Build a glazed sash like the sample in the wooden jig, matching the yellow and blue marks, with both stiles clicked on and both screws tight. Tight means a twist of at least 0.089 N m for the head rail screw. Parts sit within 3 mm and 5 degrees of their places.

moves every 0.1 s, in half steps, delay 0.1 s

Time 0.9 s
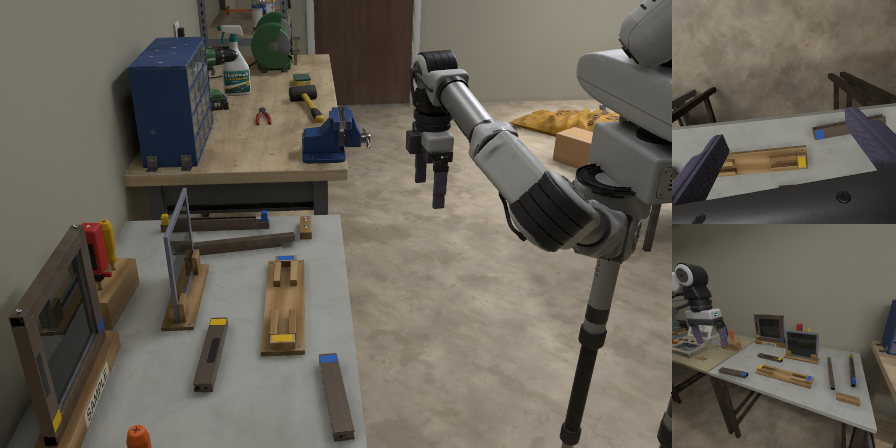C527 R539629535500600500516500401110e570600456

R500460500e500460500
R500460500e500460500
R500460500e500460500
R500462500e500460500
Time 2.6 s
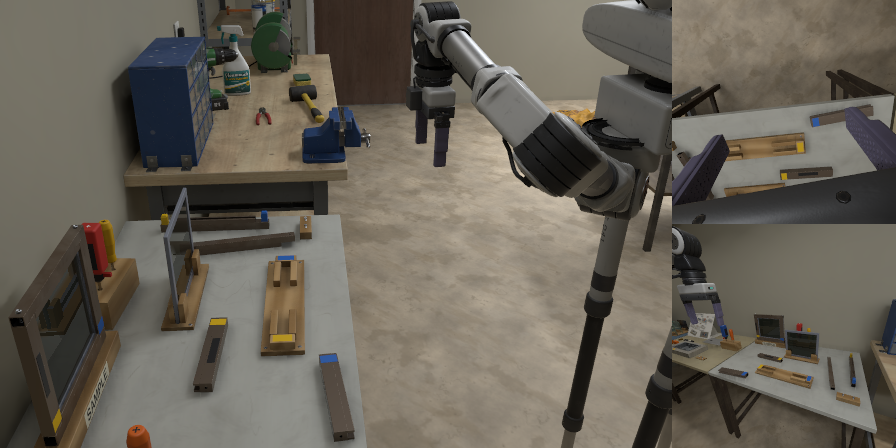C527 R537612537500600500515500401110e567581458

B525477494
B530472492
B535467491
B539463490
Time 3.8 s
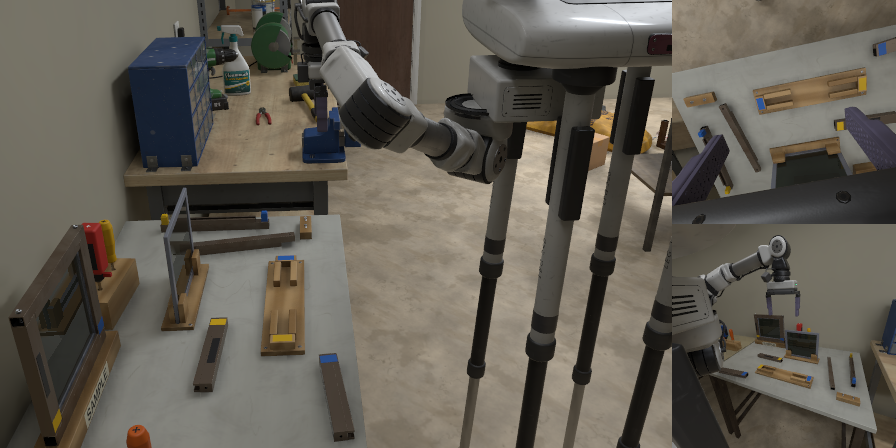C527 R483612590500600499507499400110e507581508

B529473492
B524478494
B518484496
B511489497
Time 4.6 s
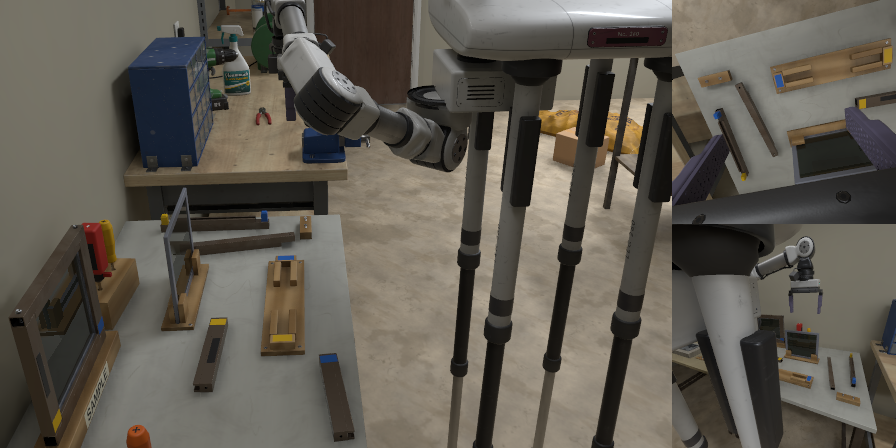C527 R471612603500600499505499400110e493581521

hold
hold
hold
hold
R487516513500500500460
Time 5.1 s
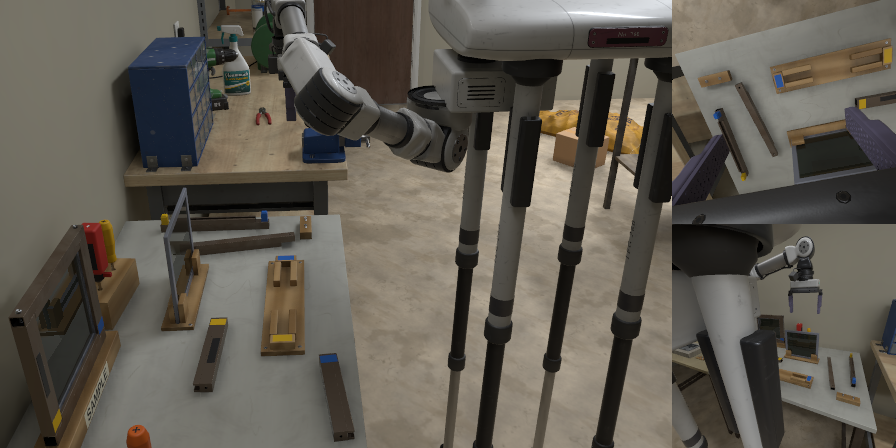C527 R471612603500600499505499400110e493581521

R475532526500500500460
R460550537500500500460
R452562546500500500460
R447568550500500500463
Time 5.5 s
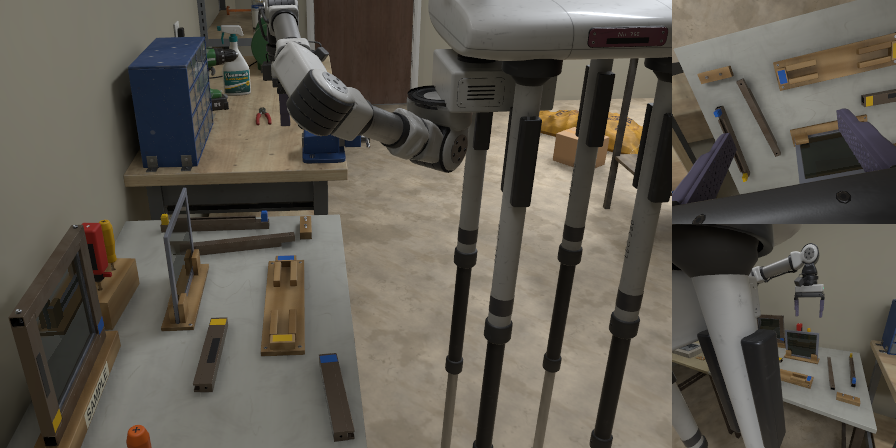C527 R465620609500600499505499400082e486584526

R446568552
R444568553
R444570553
R445570555
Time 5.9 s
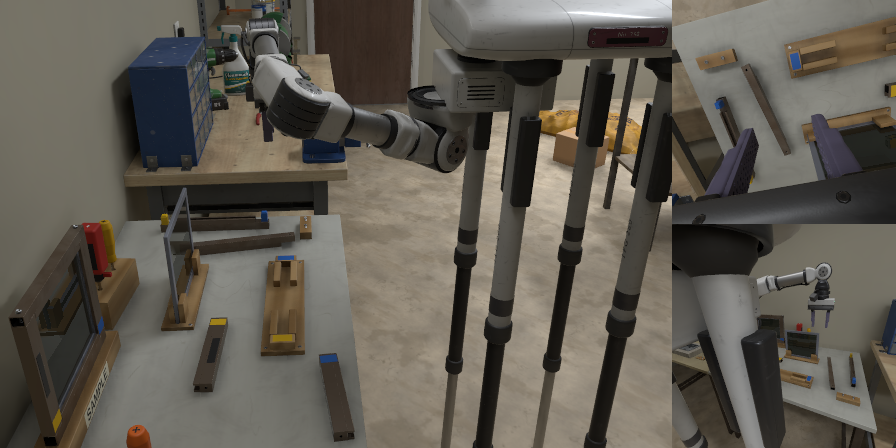C527 R453635620501600499505499400052e476590536

R445570555
R444570553
R444570553503500501500
R444570553
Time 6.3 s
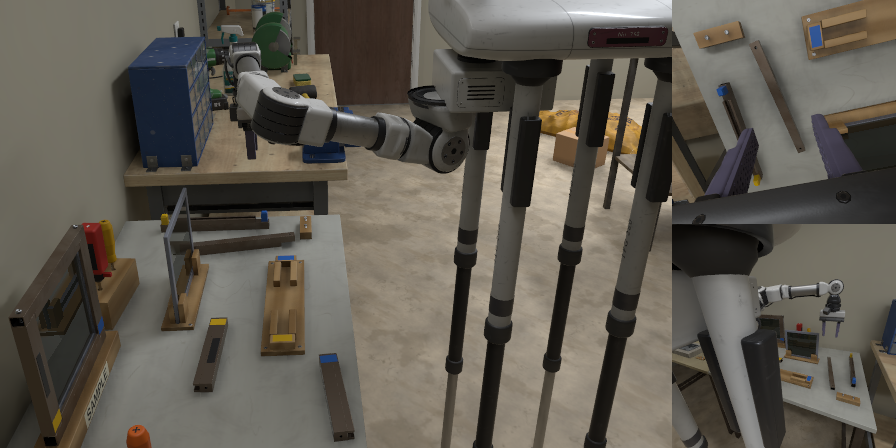C527 R442650632501600499504499400052e467597548

R444570553
R445570555
R444568553501498502500
R442568554
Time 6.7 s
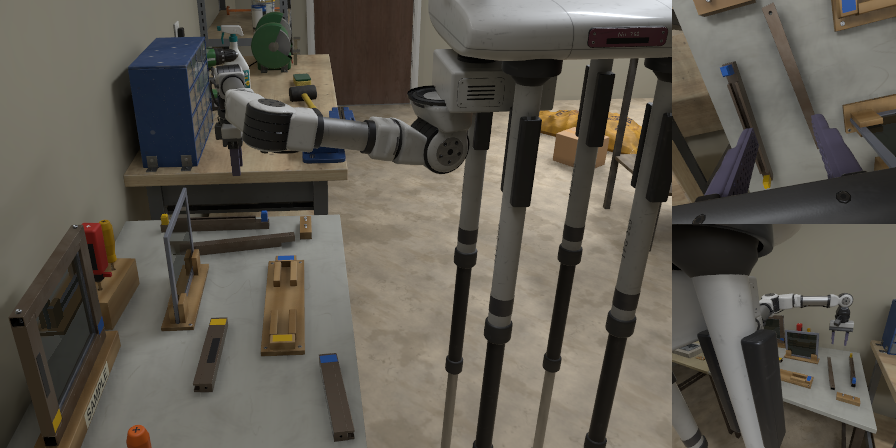C527 R430666643501600499505499400052e462606561

R442570554
R445572555
R446572552
R447572550
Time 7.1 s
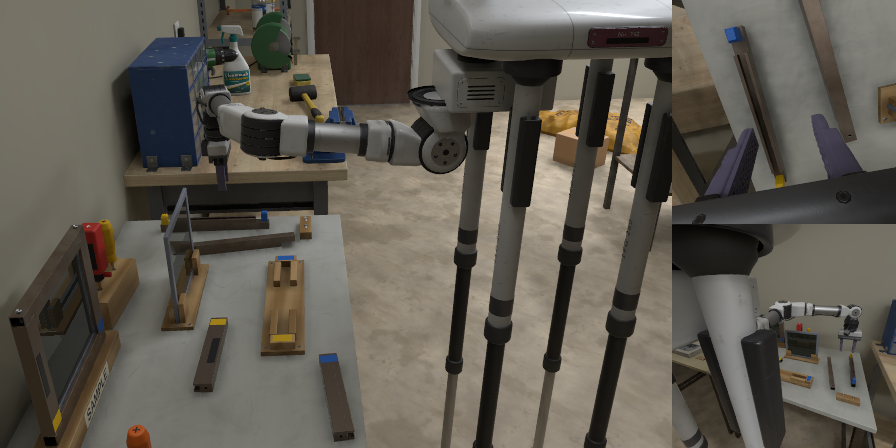C527 R418681655501600499505499400052e459616577

R452572544
R466566531
R482556517
R494532506
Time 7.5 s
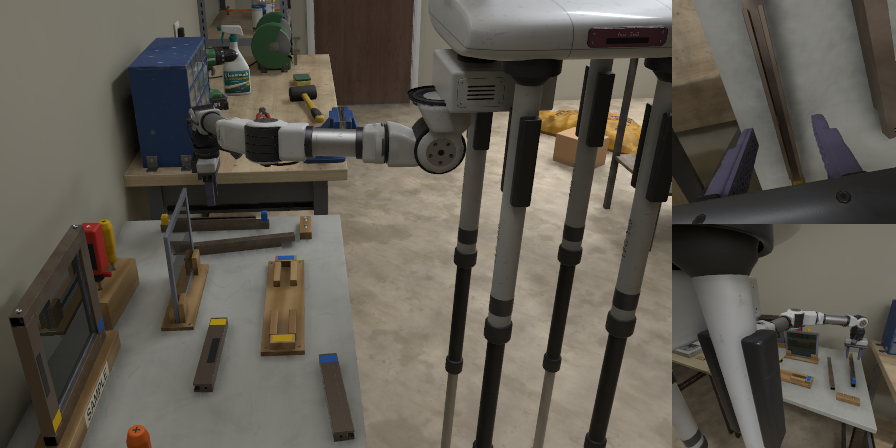C527 R410696662501600499505499400052e459624589

hold
hold
hold
hold
R503518501
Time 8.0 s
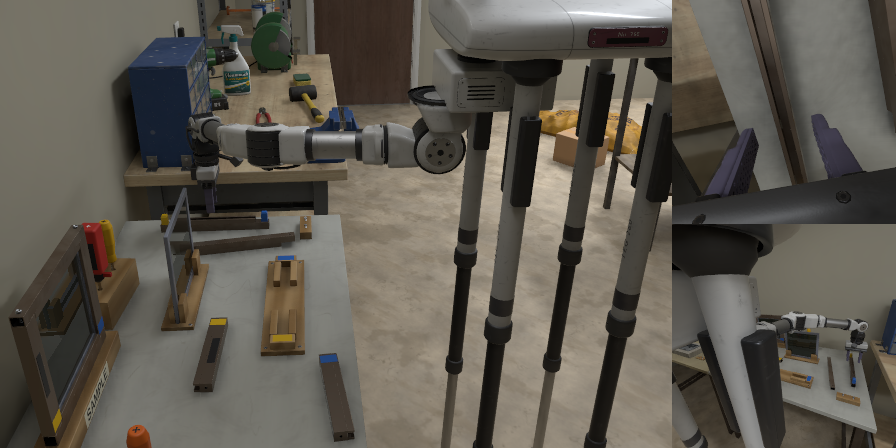C527 R410698663500600499505499400052e459625589

R505536502
R505552502
R501556502
R500550500
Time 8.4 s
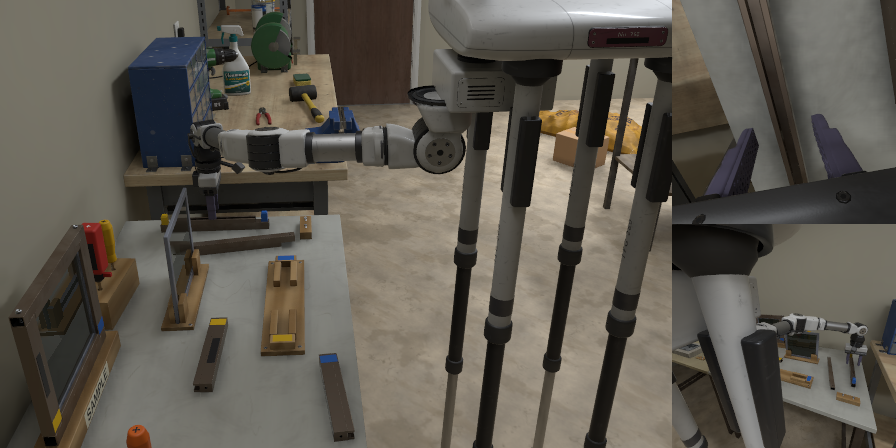C527 R410707663500600499505499400052e460630590

R500538500
R500520500
R500508500
hold
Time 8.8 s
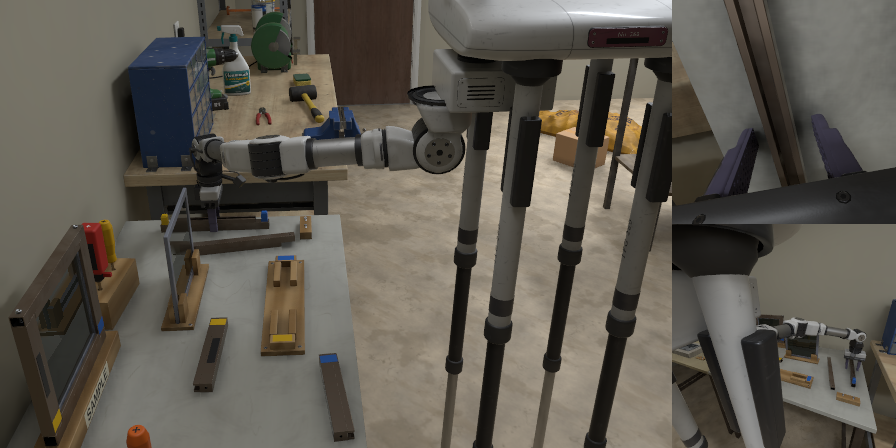C527 R410714663500600499505499400052e460633591

R500500500500502500460
R500498500500502500460
R500498500500500500460
R500500500500500500460
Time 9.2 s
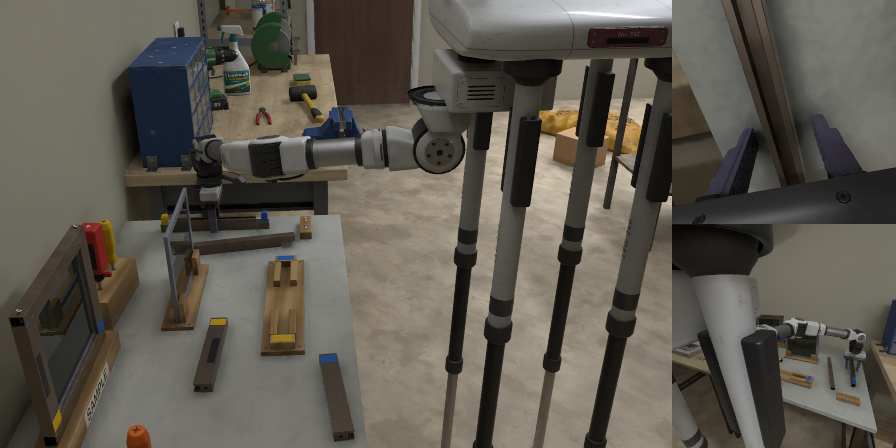C527 R410714663500600499504499400039e460633591

R500500500500500500468
hold
hold
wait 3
R505478496500498500500
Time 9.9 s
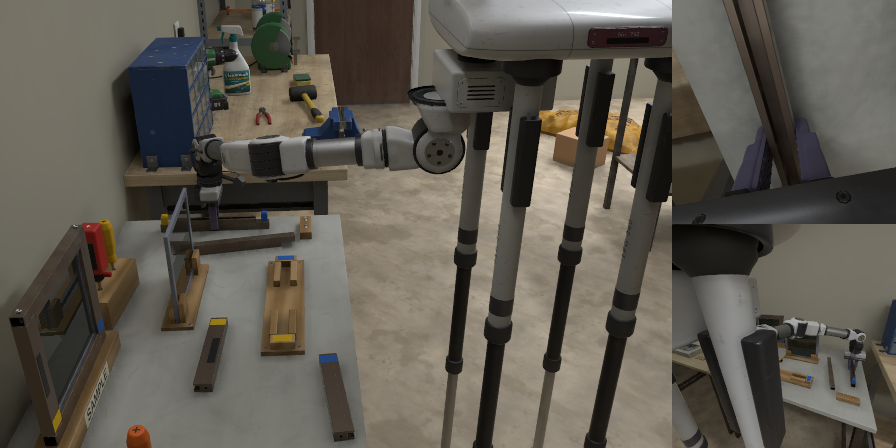C527 R411713663500600499504499400022e460633591

R514458491500494500500
R542452473500484500500
R569460455499474498500
R584472444499468498500
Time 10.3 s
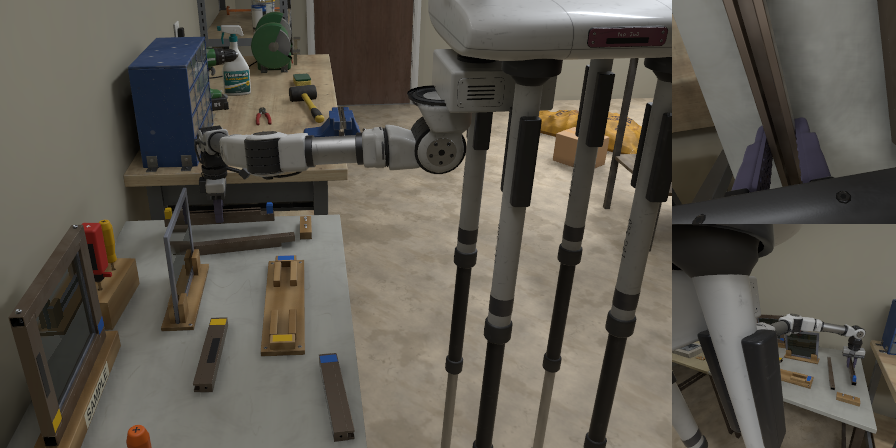C527 R419705658500600499516499401022e459627579

R587480439499464498500
R579486435499462498500
R570490432499462498500
R563494430499462498500
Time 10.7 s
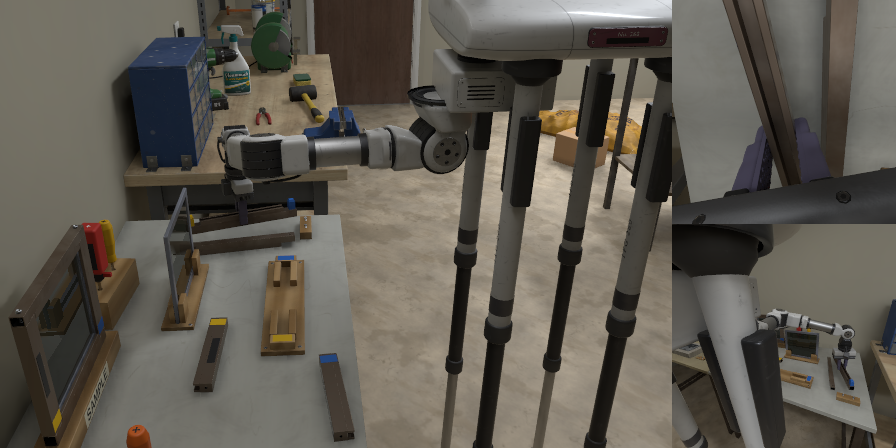C527 R436701644499600499542500409022e460622560

R558494427499462498500
R551496427499462498500
R547498427499462498500
R542500426500462500500
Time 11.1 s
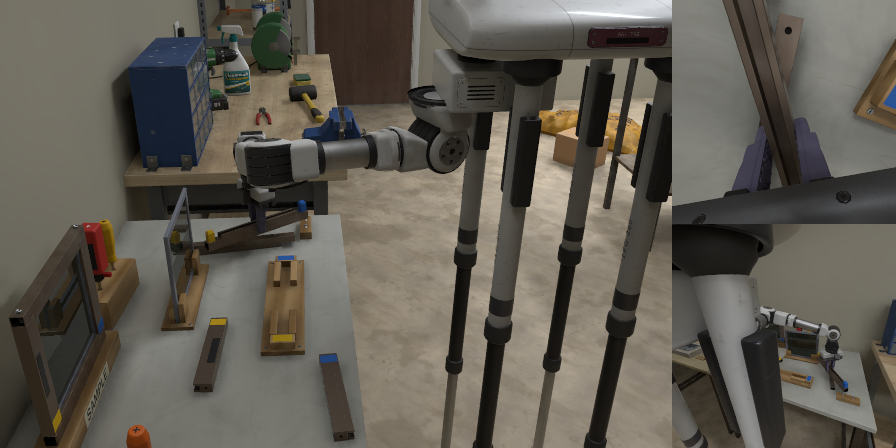C527 R447700629500600499566499425022e466619544

R542500426500462500500
R542498426499462498500
R540498425499462498500
R537498422500464500500
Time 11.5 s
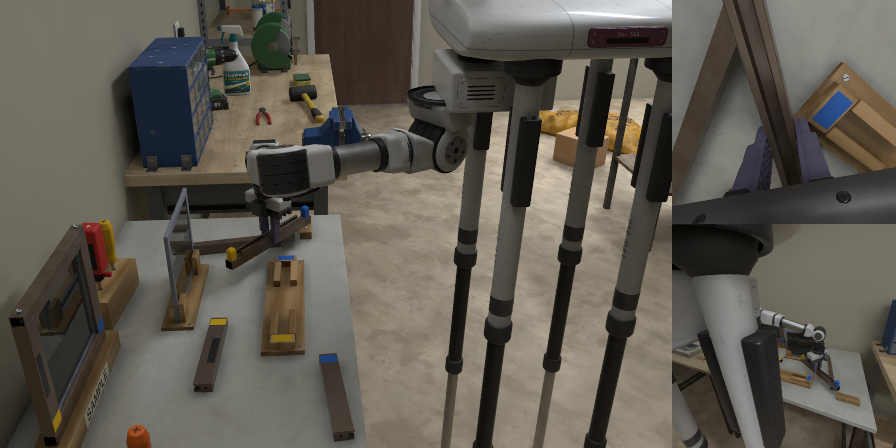C527 R456700613500600500584500446022e474616528

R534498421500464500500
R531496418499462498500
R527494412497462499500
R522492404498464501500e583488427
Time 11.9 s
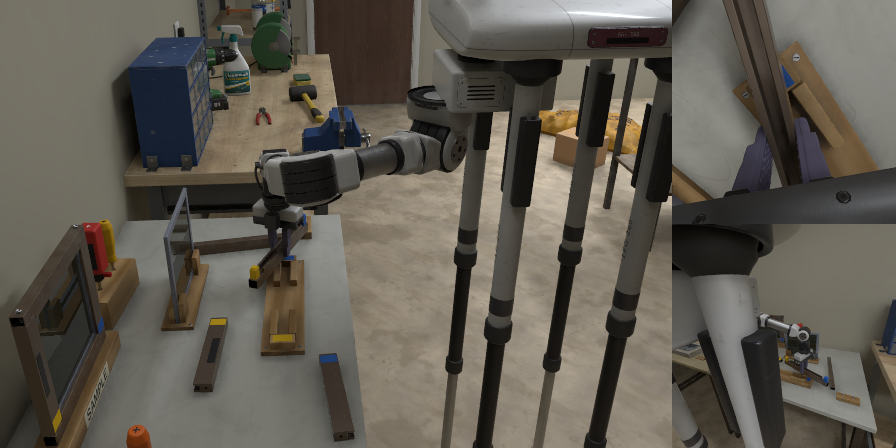C527 R463699595500600499596500472022e488613513

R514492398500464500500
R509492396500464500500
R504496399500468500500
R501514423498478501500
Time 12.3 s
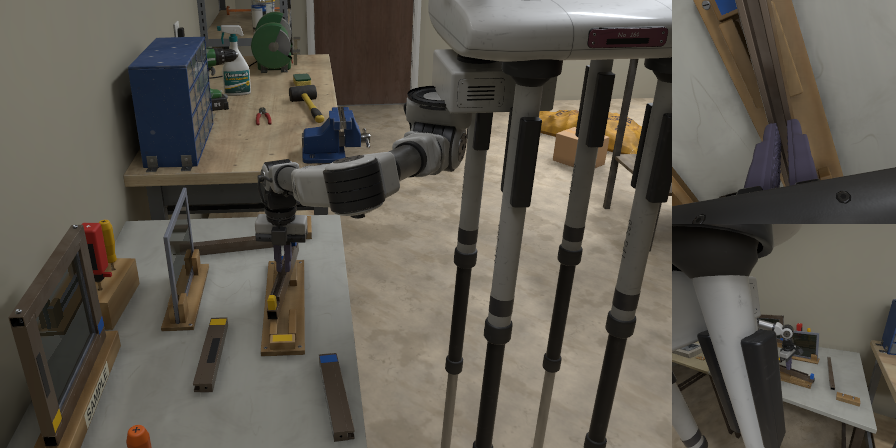C527 R465698573500600500600500498000e508610499

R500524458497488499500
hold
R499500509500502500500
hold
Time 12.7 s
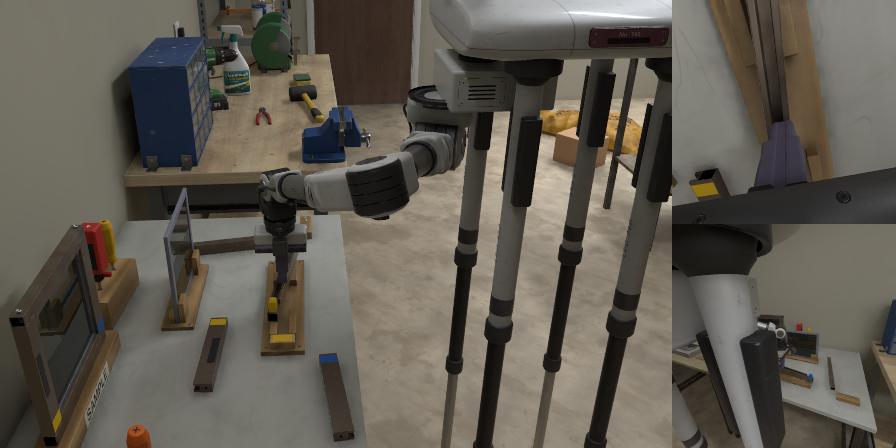C527 R465699568500600499600500503000e512610497

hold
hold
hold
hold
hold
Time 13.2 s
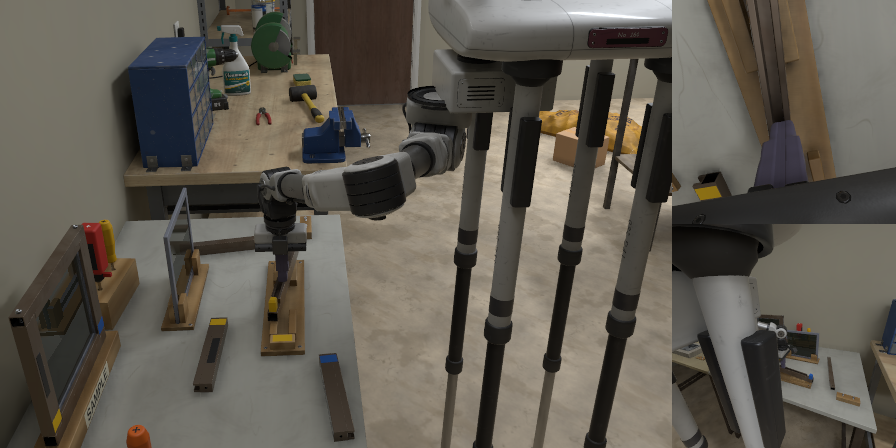C527 R465699569500600499600500502000e511610497

hold
R500488506500504500540
R501478515500508500540
R502480525500510500540
R501490534500512500540
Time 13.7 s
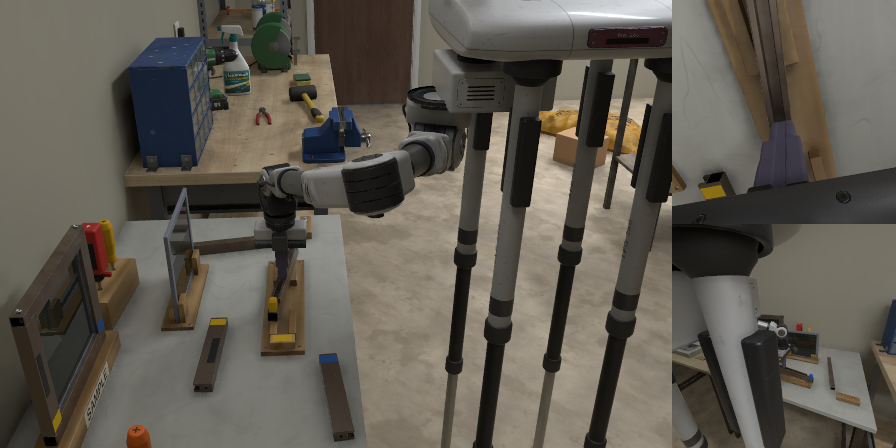C527 R465696571499600499600501498012e509609499

R500498536499512498533
R500500530499510498500
R500500517500506500500
R500500506
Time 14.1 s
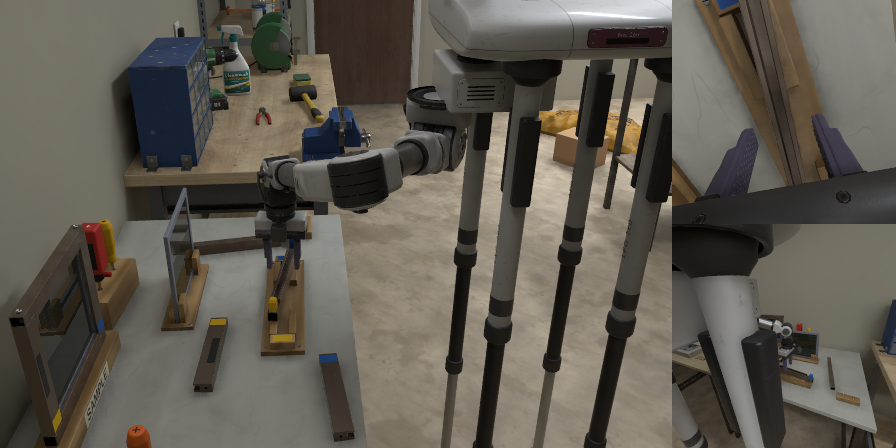C527 R465695578500600499600500490052e504609502

hold
hold
R500522500502500499500
R498542501
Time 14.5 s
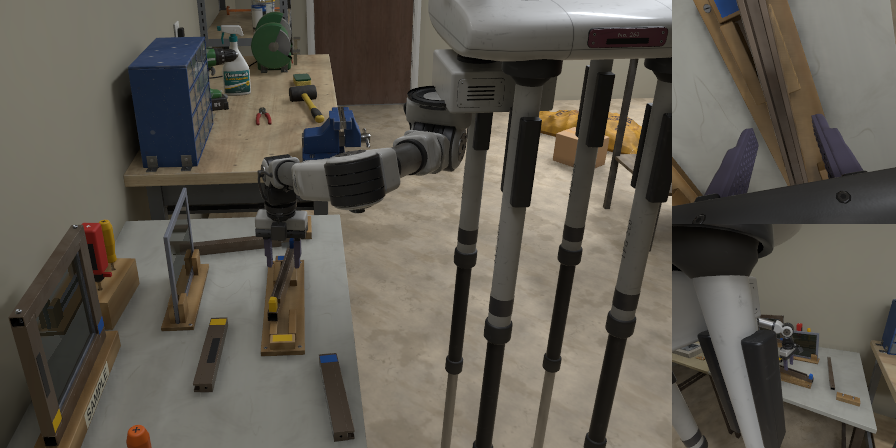C527 R465697578500600500599500490052e503610502

R498548501
R499542498
R500526500
hold
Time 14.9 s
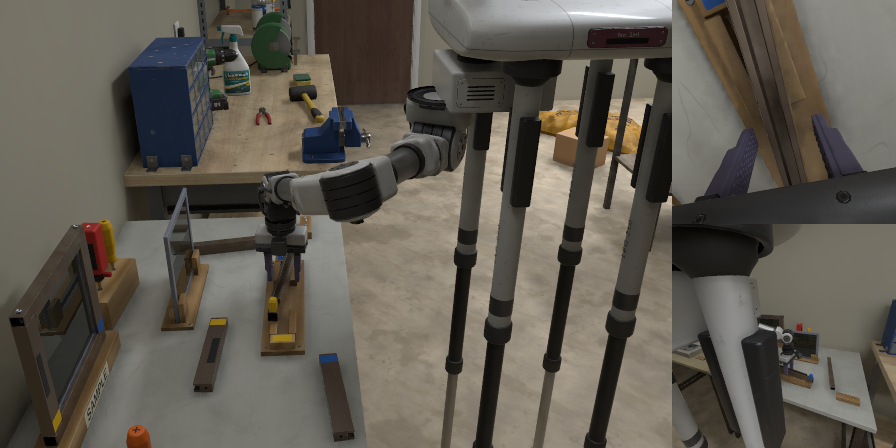C527 R465706578500600500599500490052e502615502

hold
R500500500500500500460
R502500499500500500460
R500500500500500500460
R500500500500500500460
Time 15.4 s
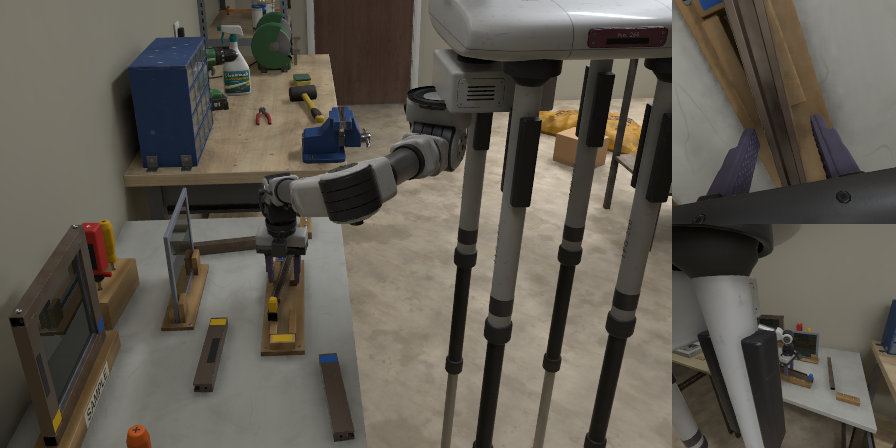C527 R465706578500600500599500490035e502615502

R500500500500500500465
hold
hold
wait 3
R499480498
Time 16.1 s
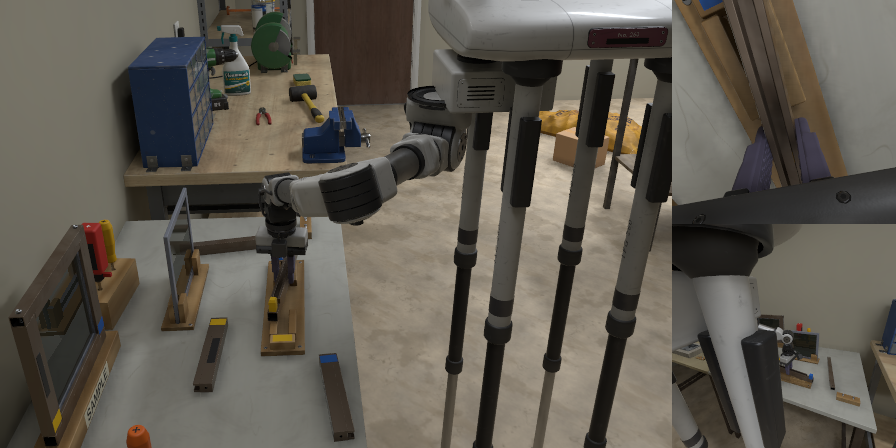C527 R465706578500600500599500490022e502615502

R501462491500496500500
R502464463500488500500
R503482440500480500500
R501504449500482500500
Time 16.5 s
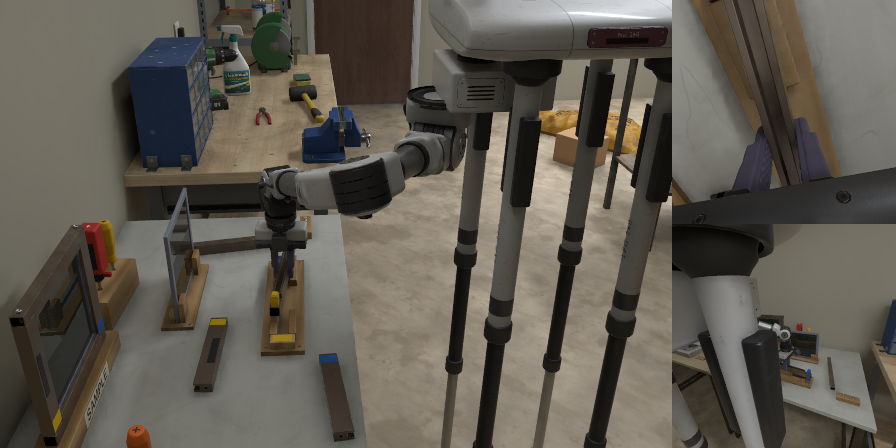C527 R465700571500600500600500498022e509610498

R501520472500488500500
R499518490
R499508498
R500500500
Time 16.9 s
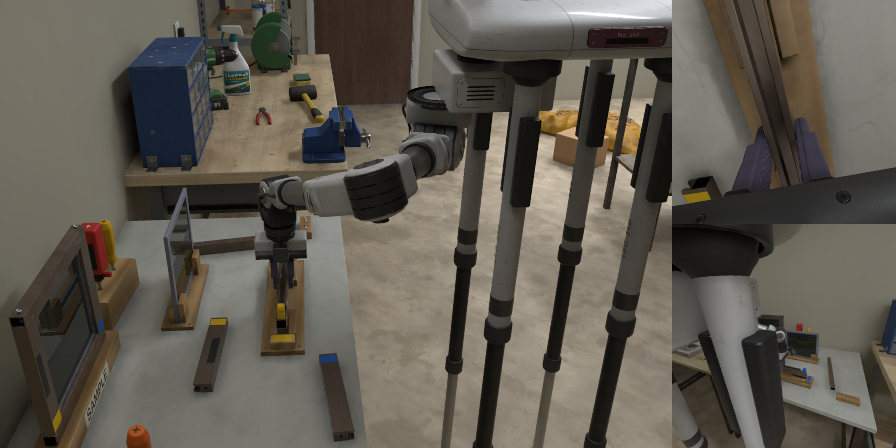C527 R465703567500600500600500503022e512612497

hold
R500500500
R502506499500498500500
R502512499
R502512499
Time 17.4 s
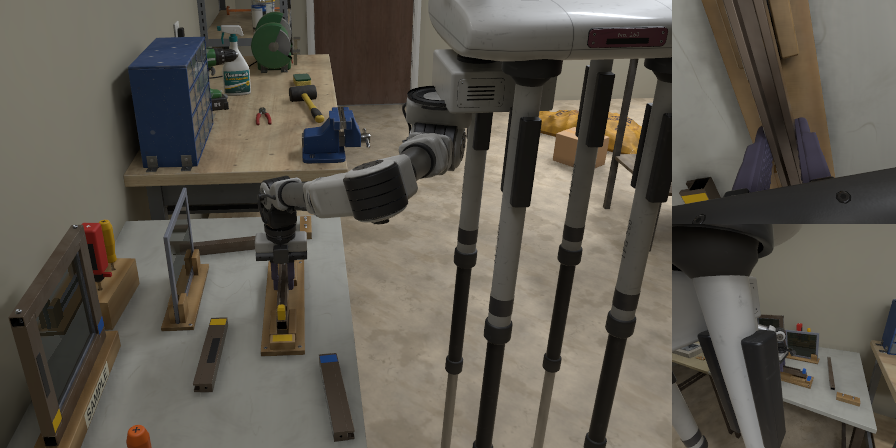C527 R466705567500600500600500504022e512612497

R501510502
R500510500
R500512500
R500514500
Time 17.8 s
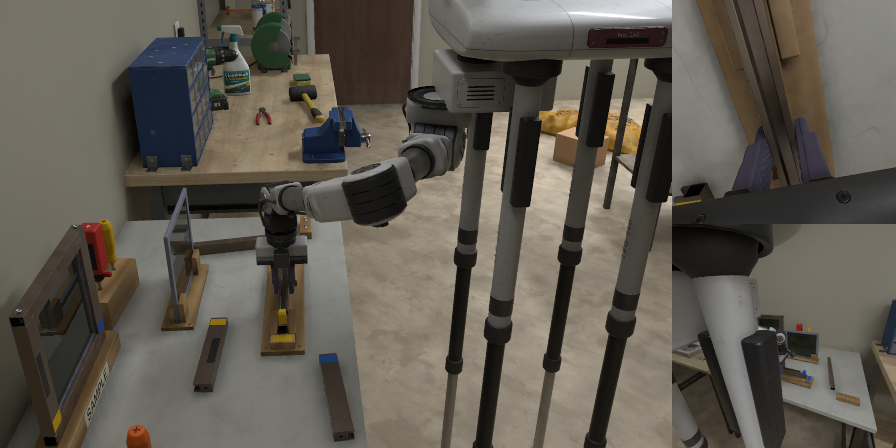C527 R466707567500600500600500504022e511614497

R500518500
R500518500
R500514500e501516497
R500508500
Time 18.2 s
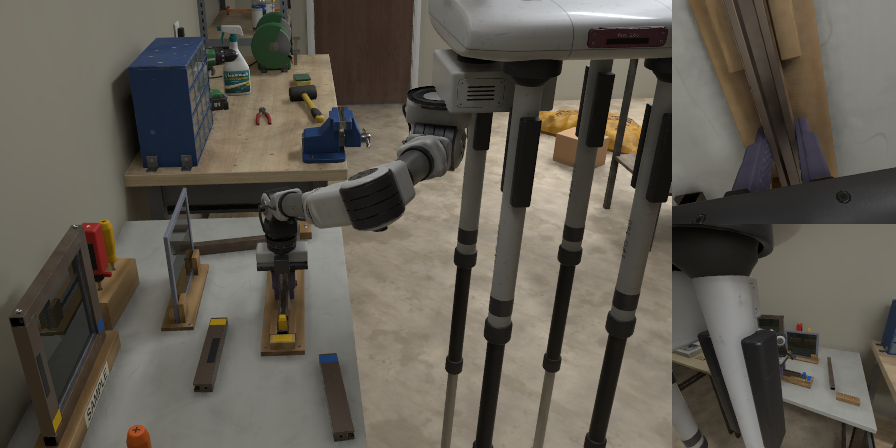C527 R466710567500600500600500504022e511617497

hold
hold
R500504500498500501530
hold
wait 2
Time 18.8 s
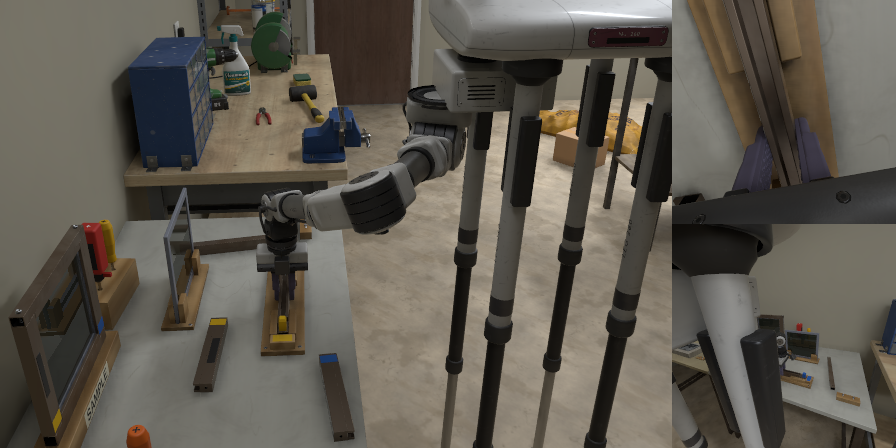C527 R466711567500600500600500504040e511617497

hold
hold
R500486500
R500464500
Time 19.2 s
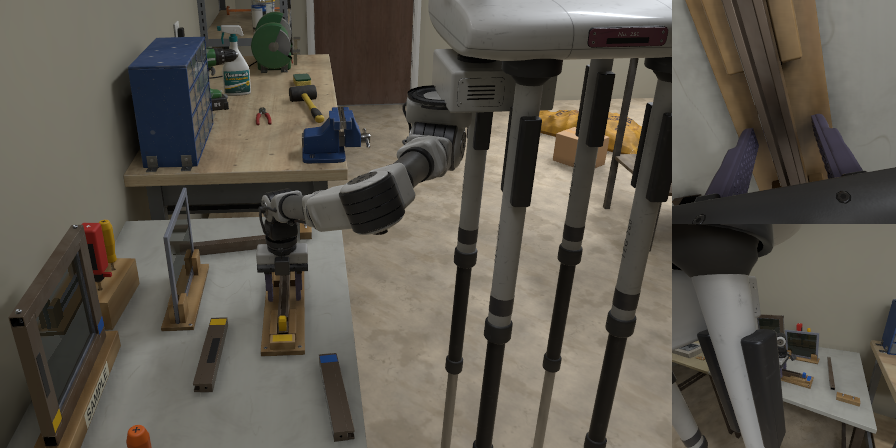C527 R466710567500600499600500504052e511617497

R492448488504500501512
R475446464513500500500
R461460441523500499500
R449478426530502500500
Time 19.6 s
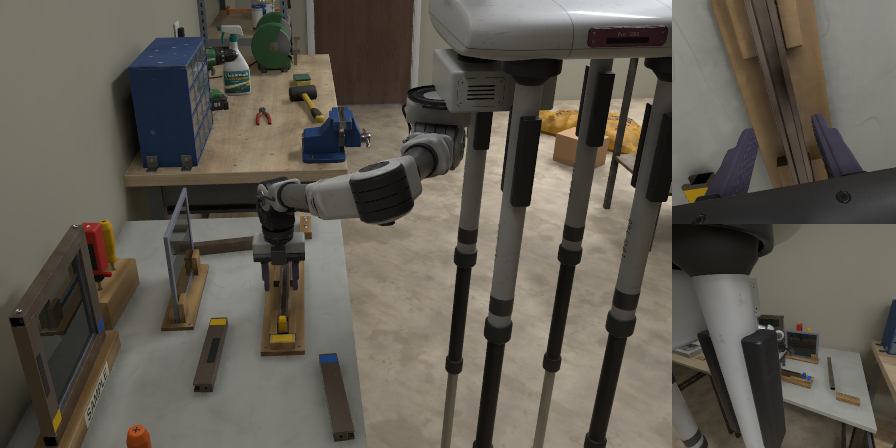C527 R462700562500600506600500504063e520612494

R444492424534502501500
R445496426537502502500
R449498426539502502500
R449496426537502502500
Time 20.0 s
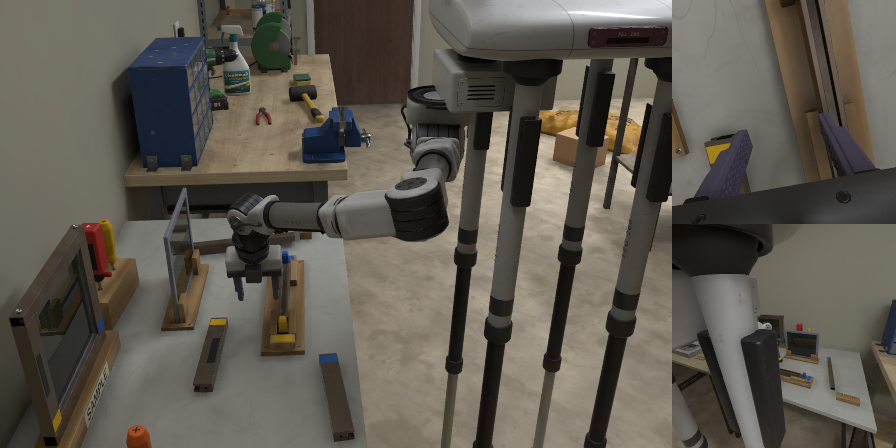C527 R451698546500595532600499503064e531623490

R449494426537502502500
R448492427537502502500
R446488423534502501500
R445486419532500502500
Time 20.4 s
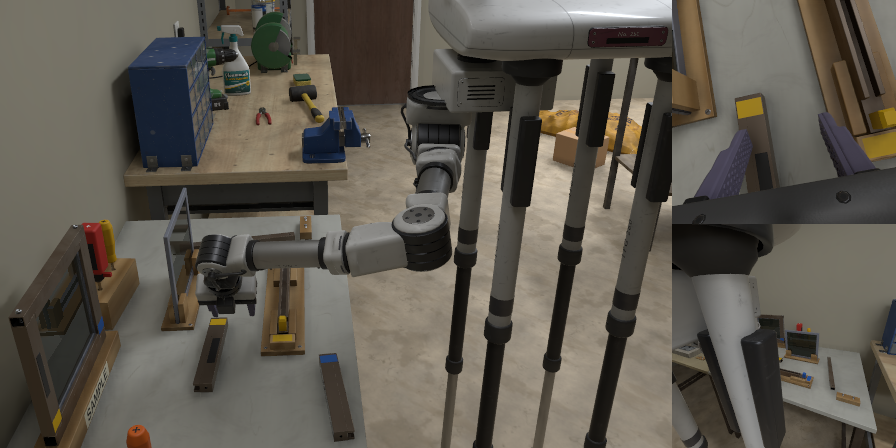C527 R440697531500582557600499501064e528634492

R453498431526500502500
R471524457515500501500
R487532481506500500500
R496520495
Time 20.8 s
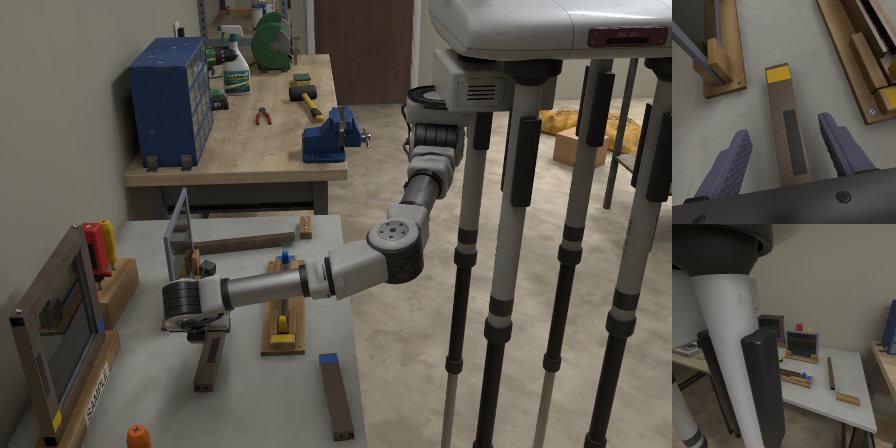C527 R432699519500571570600499501064e519641496

R499504498
hold
hold
R500516500
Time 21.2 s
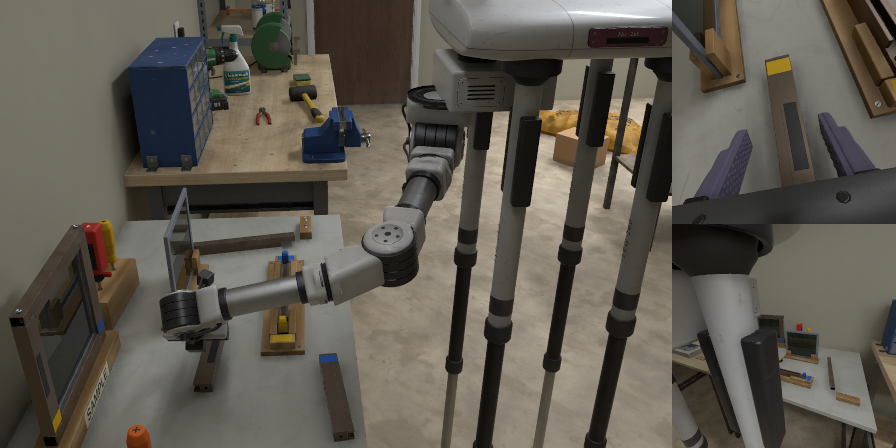C527 R432700518500571570600499501064e519641496

R503532501
R501546504
R501550502
R500546500
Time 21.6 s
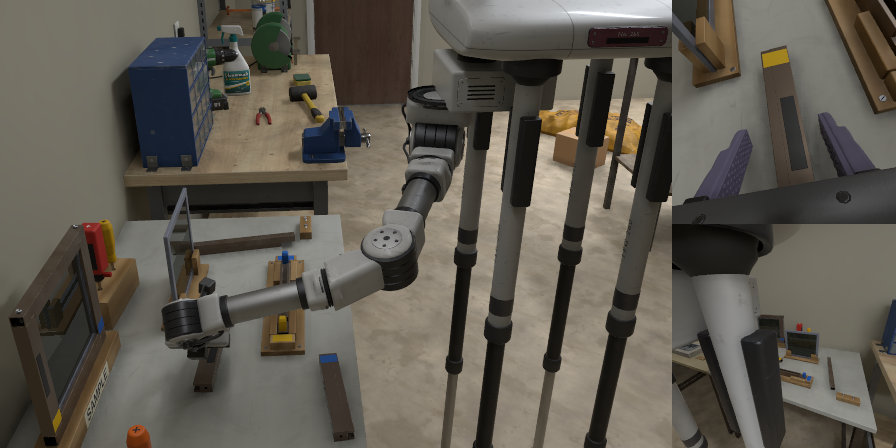C527 R432707519500571570600499501064e518645497

R500534500
R500518500
hold
hold
